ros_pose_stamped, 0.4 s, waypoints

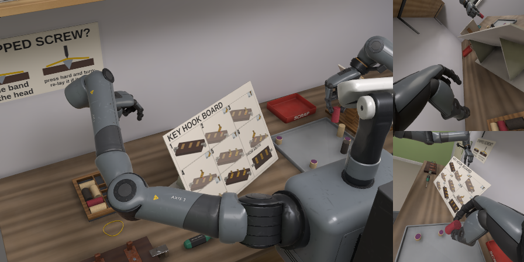R 454 -313 990, -23 12 -96, 49 87 -1, 9, tips 16 28 123, 25 62 125, 6 45 63, -13 42 57. L 672 319 985, 21 -15 -97, -27 94 -21, 39, tips 17 -8 124, 27 -84 125, 6 -44 75, -13 -40 67. Base. Camera -441 627 1793, 72 -35 -60, -43 -90 1
right_pose: {position: {x: 0.4542, y: -0.3126, z: 0.9902}, orientation: {x: -0.250, y: -0.959, z: -0.029, w: 0.130}}
right_gripper: {position: 0.0093}
right_thumb: {thumb_x: 0.0162, thumb_y: 0.0278, thumb_z: 0.1232}
right_index: {index_x: 0.0248, index_y: 0.0619, index_z: 0.1249}
right_middle: {middle_x: 0.0056, middle_y: 0.0452, middle_z: 0.0630}
right_ring: {ring_x: -0.0135, ring_y: 0.0419, ring_z: 0.0568}
left_pose: {position: {x: 0.6724, y: 0.3194, z: 0.9850}, orientation: {x: -0.145, y: 0.981, z: -0.092, w: 0.091}}
left_gripper: {position: 0.0389}
left_thumb: {thumb_x: 0.0168, thumb_y: -0.0084, thumb_z: 0.1238}
left_index: {index_x: 0.0269, index_y: -0.0835, index_z: 0.1250}
left_middle: {middle_x: 0.0056, middle_y: -0.0441, middle_z: 0.0746}
left_ring: {ring_x: -0.0131, ring_y: -0.0400, ring_z: 0.0667}
base: {forward: 0.0000, left: 0.0000, turn_left: 0.000}

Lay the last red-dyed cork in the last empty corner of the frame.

right_pose: {position: {x: 0.5190, y: -0.1889, z: 1.0391}, orientation: {x: -0.388, y: -0.892, z: -0.065, w: 0.224}}
right_gripper: {position: 0.0000}
right_thumb: {thumb_x: 0.0185, thumb_y: 0.0377, thumb_z: 0.1210}
right_index: {index_x: 0.0239, index_y: 0.0524, index_z: 0.1216}
right_middle: {middle_x: 0.0056, middle_y: 0.0452, middle_z: 0.0629}
right_ring: {ring_x: -0.0132, ring_y: 0.0412, ring_z: 0.0575}
left_pose: {position: {x: 0.6458, y: 0.2652, z: 1.0508}, orientation: {x: -0.194, y: 0.961, z: -0.191, w: 0.042}}
left_thumb: {thumb_x: 0.0168, thumb_y: -0.0085, thumb_z: 0.1238}
left_index: {index_x: 0.0262, index_y: -0.0832, index_z: 0.1250}
left_middle: {middle_x: 0.0056, middle_y: -0.0439, middle_z: 0.0742}
left_ring: {ring_x: -0.0131, ring_y: -0.0400, ring_z: 0.0668}
